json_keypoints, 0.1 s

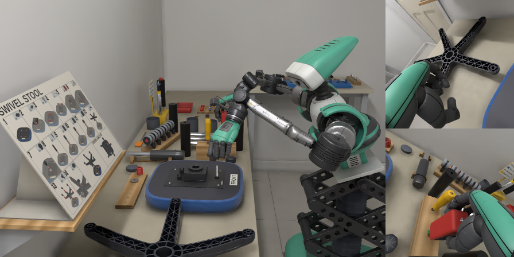R 537 -150 200, 6 2 -100, 95 -30 5, 39, tips -1 20 122, 23 70 125, 7 77 126, -14 77 122, -28 70 109. L 545 415 233, 7 -2 -100, -50 -86 -2, 11, tips 18 -29 106, 17 -65 108, 7 -43 74, -10 -40 66, -21 -39 59. Base. Camera 488 1683 777, 10 -94 -32, -99 -10 -2
{"right": {"points": [530.1, -152.8, 319.4, 508.7, -140.9, 198.2, 564.8, -158.8, 201.0], "thumb": [-1.2, 19.9, 122.1], "index": [23.2, 70.3, 125.0], "middle": [6.6, 77.3, 126.4], "ring": [-14.2, 76.8, 121.5], "little": [-27.6, 69.7, 109.3]}, "left": {"points": [536.6, 417.1, 352.5, 536.9, 401.8, 232.6, 552.3, 428.3, 233.1], "thumb": [17.5, -28.7, 106.3], "index": [17.4, -65.5, 107.8], "middle": [6.6, -43.2, 74.3], "ring": [-9.7, -40.1, 66.1], "little": [-21.5, -39.3, 59.2]}, "base": [0.0, 0.0, 0.000]}

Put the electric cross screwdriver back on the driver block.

{"right": {"points": [529.7, -153.1, 361.0, 501.9, -139.5, 239.6, 570.6, -161.3, 242.8], "thumb": [6.8, 9.9, 123.1], "index": [22.2, 80.3, 125.0], "middle": [5.6, 85.3, 125.4], "ring": [-13.2, 85.8, 121.5], "little": [-27.6, 80.7, 109.3]}, "left": {"points": [536.5, 417.2, 352.4, 536.9, 401.9, 232.4, 552.2, 428.2, 232.9], "thumb": [17.6, -29.4, 106.8], "index": [17.1, -65.5, 107.7], "middle": [6.1, -43.2, 73.7], "ring": [-9.6, -40.1, 65.8], "little": [-21.3, -39.3, 59.2]}, "base": [0.0, -0.1, 0.000]}
